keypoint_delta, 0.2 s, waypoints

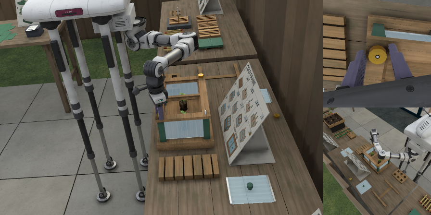R -109 869 1219, 0 100 -1, -31 1 95, 37. Base. Camera 1058, -6 56 82, 99 11 0

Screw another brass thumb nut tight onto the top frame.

R499500500526500516477500484 B500500500
